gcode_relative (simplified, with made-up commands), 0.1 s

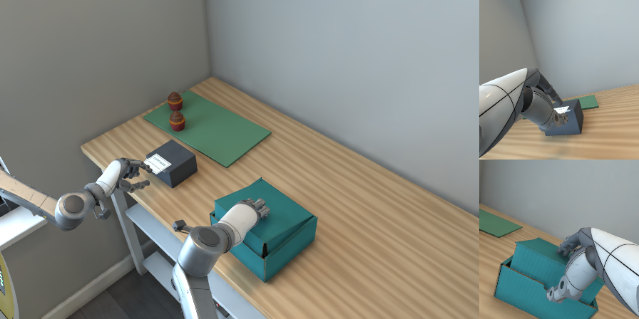R 609 30 131, 34 32 -88, 90 15 40, 78, tips 11 4 134, 25 96 135, 7 100 135, -11 100 131. L 493 358 104, 78 5 -63, -54 -46 -70, 9, tips 16 -33 134, 17 -69 136, 7 -47 80, -11 -43 71. Base. Camera 244 -537 966, 40 62 -67, 82 -57 -3

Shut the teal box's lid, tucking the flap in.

T1 G91 G1 X-4.1 Y-0.6 Z-3.3 A-0.3 B2.0 C0.0 S79.1
T1 M100 (index) 0.0 1.7 0.0
T1 M100 (middle) 0.1 1.0 -0.7
T1 M100 (ring) 0.5 0.9 -0.1
T2 G91 G1 X-4.4 Y15.7 Z-4.3 A3.8 B-1.3 C-0.8 S9.3
